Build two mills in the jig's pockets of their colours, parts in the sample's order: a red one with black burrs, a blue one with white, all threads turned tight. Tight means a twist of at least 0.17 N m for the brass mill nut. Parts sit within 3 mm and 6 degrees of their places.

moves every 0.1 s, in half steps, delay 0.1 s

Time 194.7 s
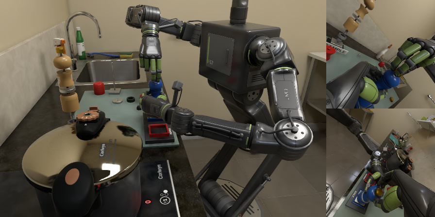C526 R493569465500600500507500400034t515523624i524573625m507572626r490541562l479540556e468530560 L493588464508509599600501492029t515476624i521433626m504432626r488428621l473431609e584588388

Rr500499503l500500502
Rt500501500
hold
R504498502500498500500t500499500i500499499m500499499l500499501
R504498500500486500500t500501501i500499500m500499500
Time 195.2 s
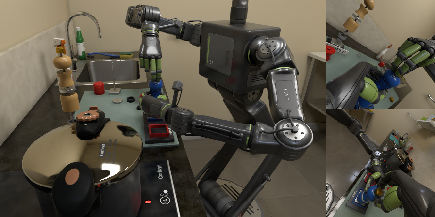C526 R493569465500600500507500400031t515524624i524570626m507570626r490540566l479540559e468530560 L493588464508509599600501492029t515476624i521433626m504432626r488428621l473431609e584588388

R506498501500474500500t500501500
R504498502500470500500t500501500e497514494
R504498502500468500500
R504498502501462498500
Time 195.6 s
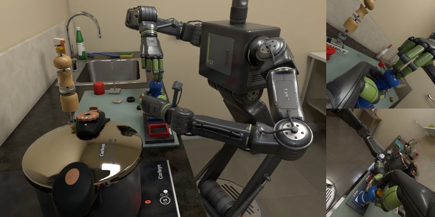C526 R493569465500600500525500403030t515524624i524569626m507569626r490540566l478539559e468533559 L493588464508509599600501492029t515476624i521433626m504432626r488428621l473431609e584588388

R502498501501460498500
R502498501500474500500
hold
hold
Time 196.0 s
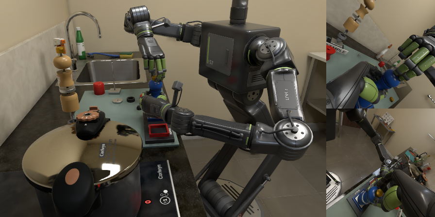C526 R493569465500600500546500411030t515524624i524569626m507569626r490540566l478539559e467536556 L493588464508509599600501492029t515476624i521433626m504432626r488428621l473431609e584588388

Rt500505500i500494500m500494500
hold
Ri500494500m500494500
Rt500499500i500494500m500494500
